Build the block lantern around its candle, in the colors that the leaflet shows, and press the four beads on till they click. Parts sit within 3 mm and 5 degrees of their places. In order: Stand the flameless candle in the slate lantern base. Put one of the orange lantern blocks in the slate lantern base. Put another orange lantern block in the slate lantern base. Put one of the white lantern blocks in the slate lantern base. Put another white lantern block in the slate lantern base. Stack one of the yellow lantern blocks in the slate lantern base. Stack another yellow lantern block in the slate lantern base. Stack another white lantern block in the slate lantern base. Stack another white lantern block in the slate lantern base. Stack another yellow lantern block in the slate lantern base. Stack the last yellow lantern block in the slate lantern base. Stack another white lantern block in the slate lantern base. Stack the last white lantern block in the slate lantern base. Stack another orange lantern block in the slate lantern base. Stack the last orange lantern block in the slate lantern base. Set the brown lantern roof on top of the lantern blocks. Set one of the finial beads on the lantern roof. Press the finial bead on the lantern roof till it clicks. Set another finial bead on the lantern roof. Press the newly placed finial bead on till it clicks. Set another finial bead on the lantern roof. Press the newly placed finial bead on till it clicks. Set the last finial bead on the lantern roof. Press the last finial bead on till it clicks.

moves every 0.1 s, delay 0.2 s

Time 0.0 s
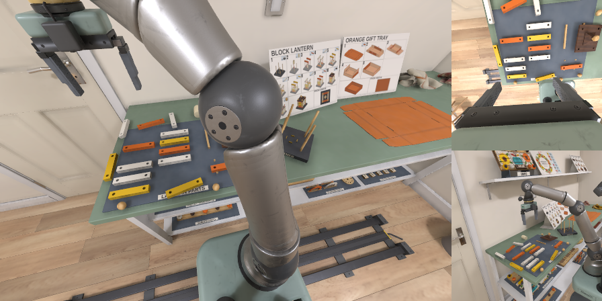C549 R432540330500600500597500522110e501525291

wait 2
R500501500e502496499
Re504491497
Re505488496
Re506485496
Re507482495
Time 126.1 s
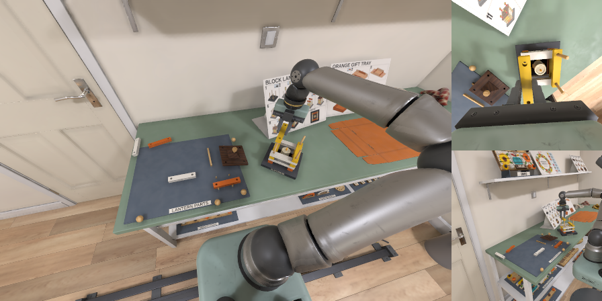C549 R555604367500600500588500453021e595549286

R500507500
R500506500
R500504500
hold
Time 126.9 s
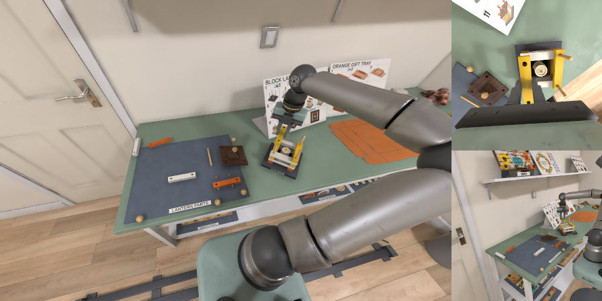C549 R555608367500600500588500453021e596550286

R500532500e509511506
R500526501e506508504
R499515500e503505502
R500507499
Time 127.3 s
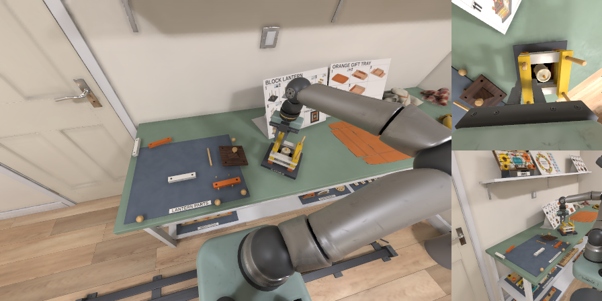C549 R555621367500600500588500453021e599554288

R500502500
hold
hold
R500500500500500500510
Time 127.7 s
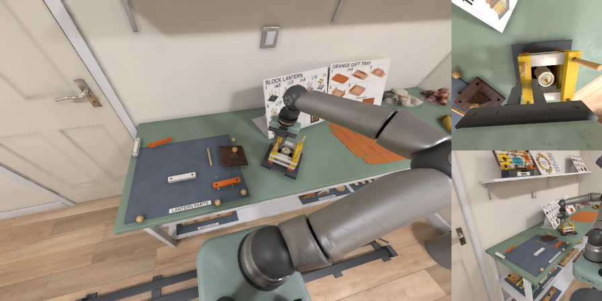C549 R555623367500600500588500453021e599554288

R500500500500500500505
hold
hold
R500495500
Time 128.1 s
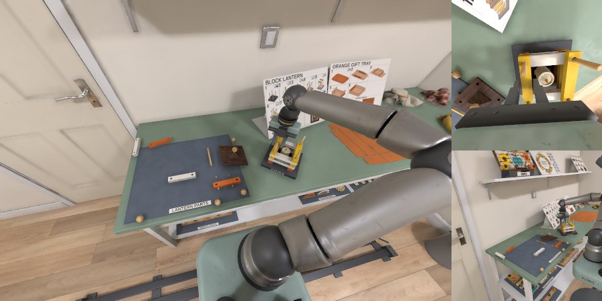C549 R555623367500600500588500453026e599554288

R500487500
R500474500
R500459500e493489494
R488460497500503500500e489486496
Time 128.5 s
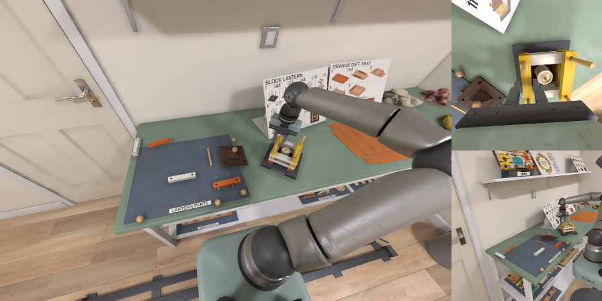C549 R555617367500600500588500453026e597552287

R467476490500508500500e482481499
R450493486500511500511e477479502
R443506483500513500500e474479505
R441512482500514500500e472479508
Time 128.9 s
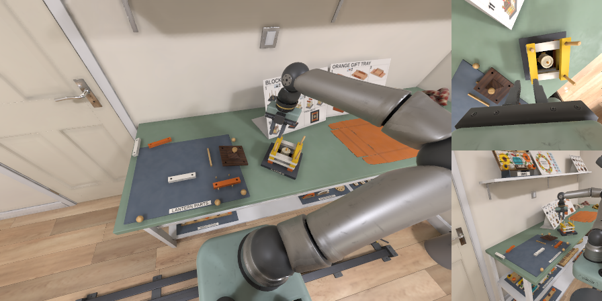C549 R542606363500600500583500444034e590544286

R440513482500514500500e468479510
R440513483500514501500e464480511
R439514483500514501500e461481511
R440514482500514501500e457481511
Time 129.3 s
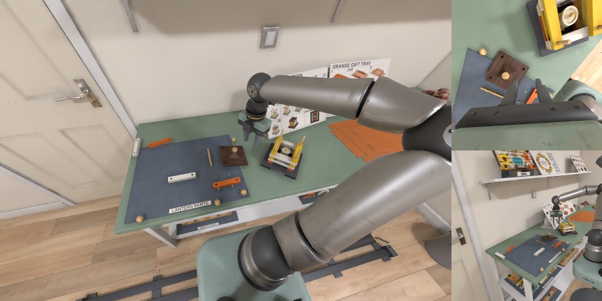C549 R515611355500600500569500427037e575534290

R440513482500514501500e453482510
R439513483500514501500e450485509
R439514483500514501500e450489510
R441513483500513501500e455494514
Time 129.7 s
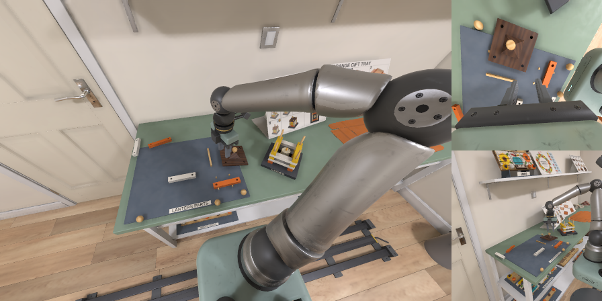C549 R488617347500600500551500414037e554526294

R443512484500513501500e462500521
R444513485500513500500e465505524
R446515485500513500500e464508525
R453518486501511501500e467510524
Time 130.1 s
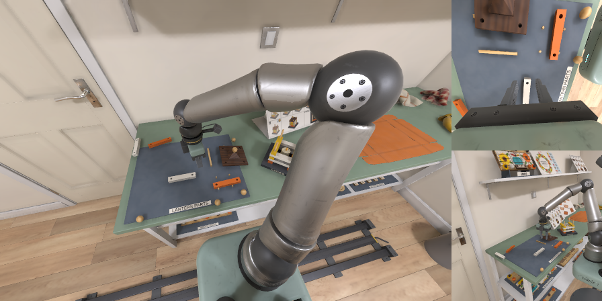C549 R463623340501600500533500405037e536526303

R472521492501506501500
R489519497
R497510500
R499503500
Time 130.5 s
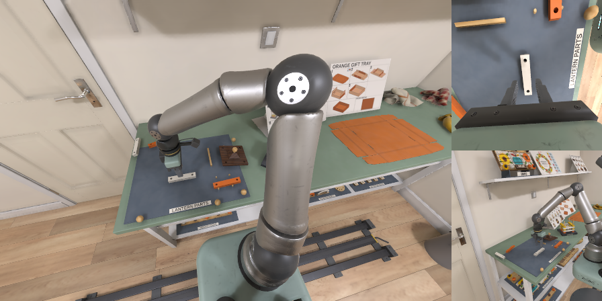C549 R449632336500600500522500403037e525530311

hold
hold
R501505500
R500511500
R500517500
